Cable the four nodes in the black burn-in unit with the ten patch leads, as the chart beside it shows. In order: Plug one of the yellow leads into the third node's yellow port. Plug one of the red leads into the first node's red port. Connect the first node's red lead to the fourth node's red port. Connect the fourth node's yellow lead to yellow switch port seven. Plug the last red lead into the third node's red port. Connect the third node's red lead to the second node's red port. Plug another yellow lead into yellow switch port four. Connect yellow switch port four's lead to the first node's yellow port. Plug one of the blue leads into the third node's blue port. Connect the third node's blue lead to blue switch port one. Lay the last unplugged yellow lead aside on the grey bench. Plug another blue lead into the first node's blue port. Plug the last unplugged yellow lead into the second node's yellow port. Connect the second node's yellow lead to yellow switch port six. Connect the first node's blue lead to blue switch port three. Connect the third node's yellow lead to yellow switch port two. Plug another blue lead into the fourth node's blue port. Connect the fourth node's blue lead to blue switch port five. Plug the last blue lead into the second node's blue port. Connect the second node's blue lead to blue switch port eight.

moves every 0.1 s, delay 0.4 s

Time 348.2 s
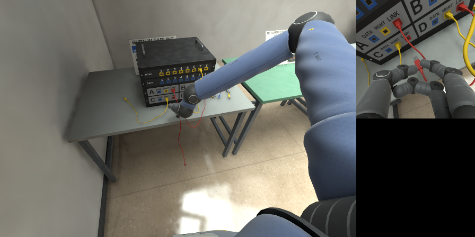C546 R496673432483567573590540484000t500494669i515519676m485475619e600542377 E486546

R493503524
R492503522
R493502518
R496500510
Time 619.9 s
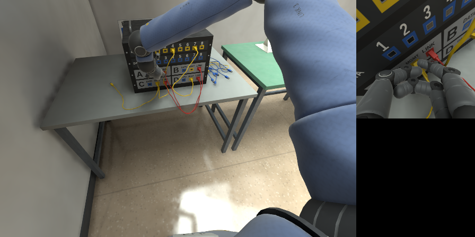C546 R465622454499564577586539468000t500503662i515513674m485475619e558507378 E486546

hold
hold
Rt500498503i500499502
Rt500486505i500517505
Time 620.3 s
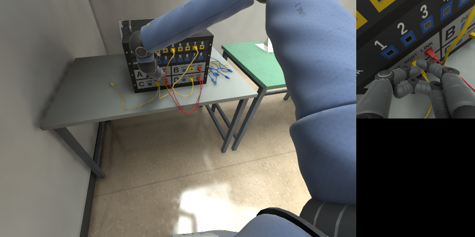C546 R466622453499564577586540468000t500501664i515510673m485475619e559507378 E486546

Rt500485505i500516504
Rt500486503i500516504
Rt500489500i500514501
Rt500489500i500512501
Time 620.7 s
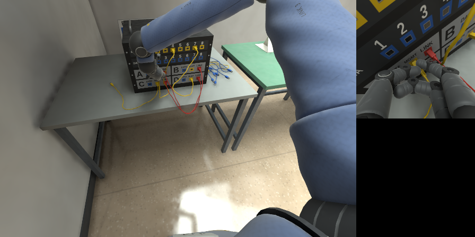C546 R466622452499564577586540468000t500500665i515510674m485475619e559507378 E486546

Ri500508500
Rt500500501
Rt500504502
Rt500505502
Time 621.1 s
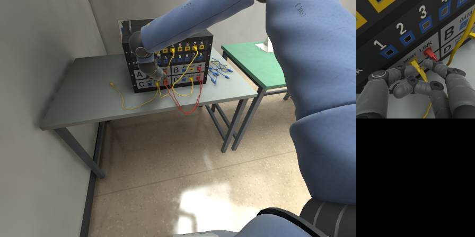C546 R466622452499564577586540468000t500487666i515529678m485475619e559507378 E486546

Rt500503502
hold
R499497498t500500501
R501493492
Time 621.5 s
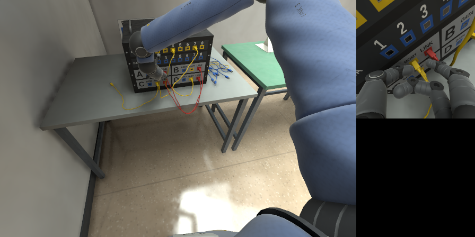C546 R466622452499564577586540468000t500485667i515534678m485475619e559507378 E486546

R502488484
R504482475
R506479466
R508480462e505482492
R509483462e503482492
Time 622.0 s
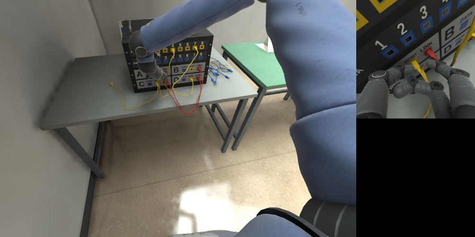C546 R467621451499564577586540468000t500487668i515534678m485475619e559506377 E486546

R507488469
R505491478
R502495488
hold
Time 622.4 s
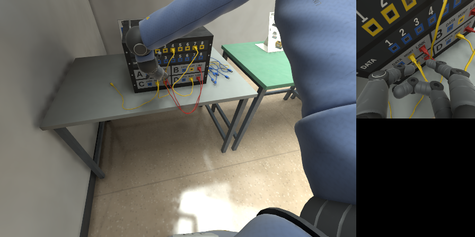C546 R469613438498563577586540469000t500487668i515535678m485475619e562499375 E486546

hold
hold
R500491493
R502481487e500478489
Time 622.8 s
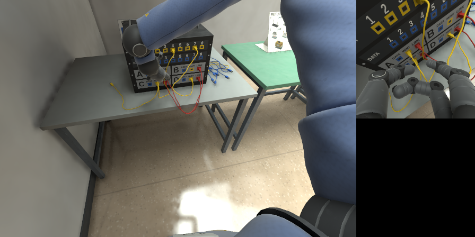C546 R472609429499564577586540469000t500487668i515535678m485475619e562494373 E486546

R504470482499501501500e500462480
R504461479498502502500e507463479
R506452483494506505500e523471481
R508444492489511510500e536477481
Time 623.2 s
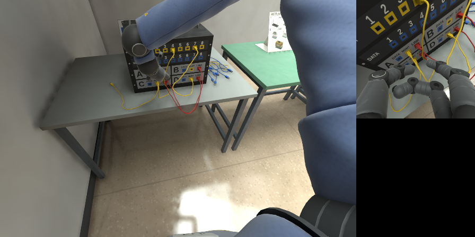C546 R472608428499564577586540468000t500487668i515535678m485475619e562493372 E486546

R507445503487513514500e537476478
R505450510488514516500e532477478
R503462511490512514500e525488486
R502473509493509511500
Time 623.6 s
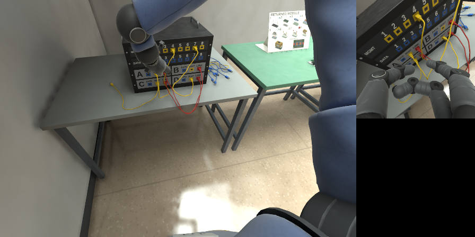C546 R474593421499566575583542464000t500487668i515535678m485475619e565478363 E486546

R501485505497505507500
hold
hold
hold
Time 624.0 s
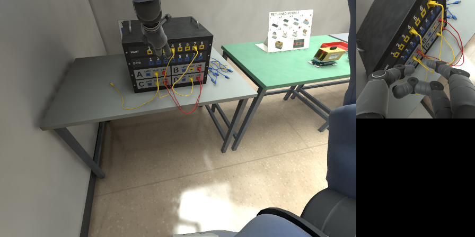C546 R476573424497577563564550442000t500487668i515535678m485475619e578468355 E486546

hold
hold
R499497499
R499492499e500495502
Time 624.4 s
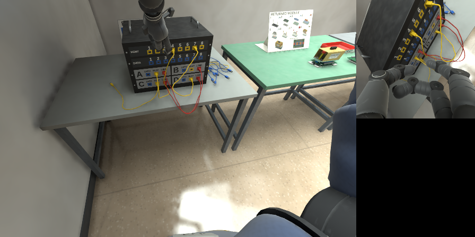C546 R477570425495579561558552437000t500487668i515535678m485475619e581469354 E486546

R499484499e500487502
R499478498e501482502
R499474498e501480501
R499471498e502479500
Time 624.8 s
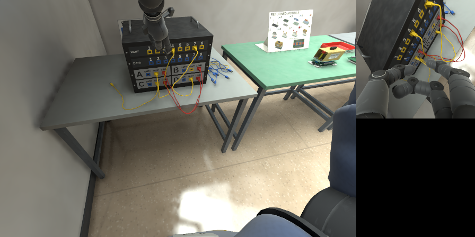C546 R477570425495579561558552438000t500487668i515535678m485475619e581469354 E486546

R499474499e501481501
R499478499e501482502
R499479499e501483503
R499478498e501481502
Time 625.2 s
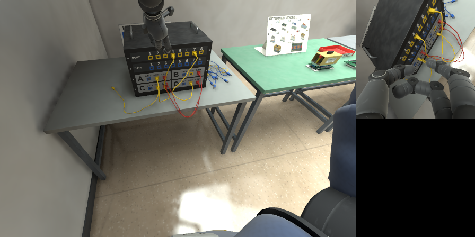C546 R477569425495579561558552438000t500487668i515535678m485475619e581469353 E486546

R499477498e501481502
R499476498e501481502
R499477499e501481502
R499478499e501482502
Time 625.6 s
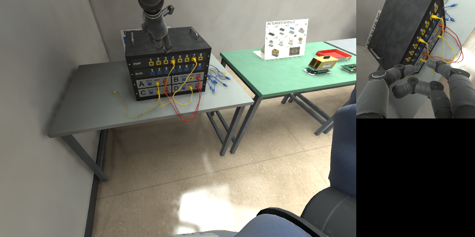C546 R477568425495579561558552438000t500487668i515535678m485475619e581468353 E486546

R499478498e501483502
R499479498e501483502
R499480498e501483502
R499483498e501485504
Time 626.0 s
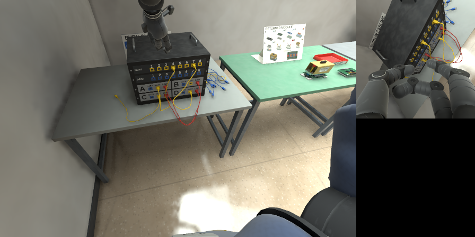C546 R477568425495579561558552438000t500487668i515535678m485475619e581469353 E486546

R499489498e500489504
hold
hold
hold
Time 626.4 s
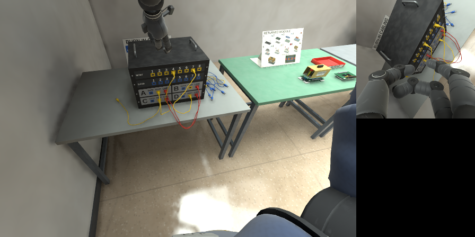C546 R477569425495579561558552438000t500487668i515535678m485475619e581469353 E486546

hold
hold
B501499500
B502496501
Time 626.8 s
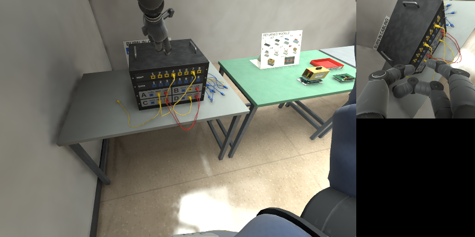C546 R477570425495579561558552438000t500487668i515535678m485475619e581469354 E486546

B505490502
B508484504
B511479505
B514473506
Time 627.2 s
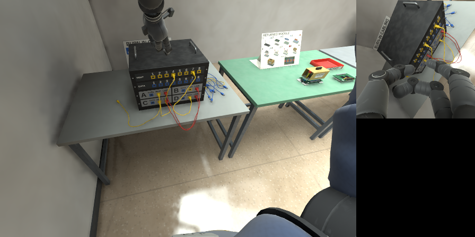C546 R477570425495579561558552438000t500487668i515535678m485475619e581468354 E486546

R499498499 B517468507
B519463509
B522458510
B524454510
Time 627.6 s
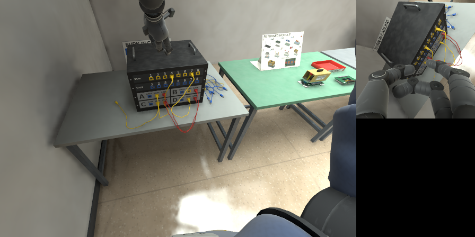C546 R477570426495579561558552437000t500487668i515535678m485475619e581469353 E486546

B525452510
B526449511
B528446512
B529444513
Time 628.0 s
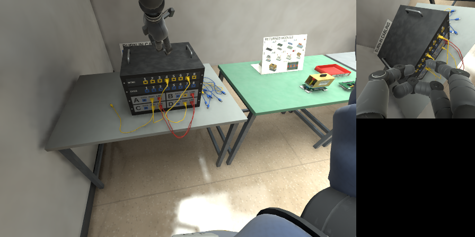C546 R477570426495579561558552438000t500487668i515535678m485475619e580469352 E486546

B530443513
B530444513
B529444513
B529445512
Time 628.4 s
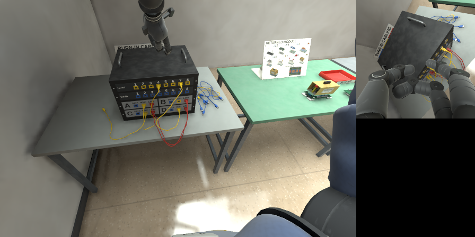C546 R477570425495579561558552438000t500487668i515535678m485475619e579469351 E486546

B528447512
B527449512
B525451511
B523455510
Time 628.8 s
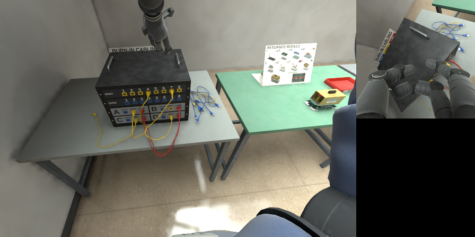C546 R477570425495579561558552438000t500487668i515535678m485475619e579468351 E486546

B521459509
B519463508
B517468507
B514474506
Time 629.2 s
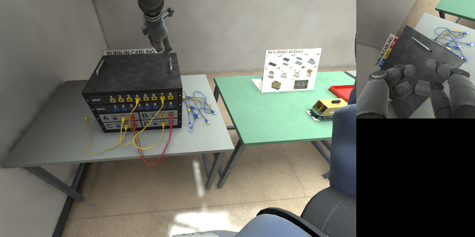C546 R477570425495579561558552438000t500487668i515535678m485475619e581468353 E486546

B511479505
B508484504
B505491502
hold
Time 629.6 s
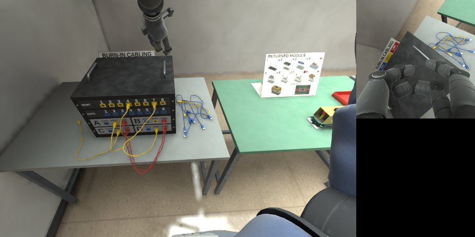C546 R476570425495579561558552438000t500487668i515535678m485475619e579468352 E486546

hold
R500499498
R509501499497503501500
R520503499493506502500
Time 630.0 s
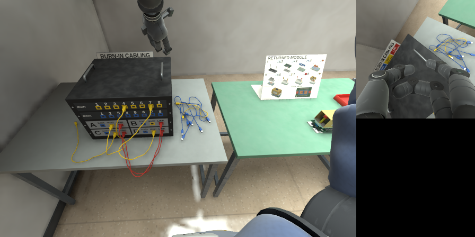C546 R476570425495579561558552438000t500487668i515535678m485475619e580468353 E486546

R532505498488509505500
R543508496484513507500e540517500
R552511495481515509500e550522498
R555515494480517511500e556529497
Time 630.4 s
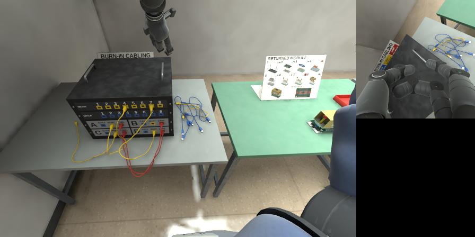C546 R478570425496580560557551436000t500487668i515535678m485475619e583469354 E486546

R553524494480517513500e559538498
R549533494481516514500e558545498
R541544495483515513500e553549499
R532550495485514512500e545549499
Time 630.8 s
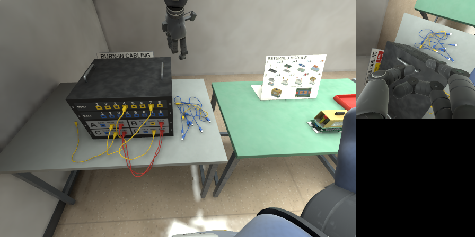C546 R498575423496592539536538415000t500487668i515535678m485475619e599475353 E486546

R521550495488511510500e535545500
R514546495492508508500e528540500
R508535496495505506500e519530500
R505525496496504504500
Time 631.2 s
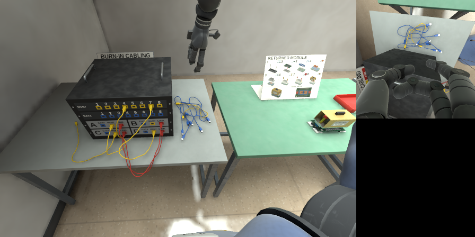C546 R517592421483597517509518402000t500487668i515535678m485475619e622492351 E486546

R502512498
R500503498
hold
hold
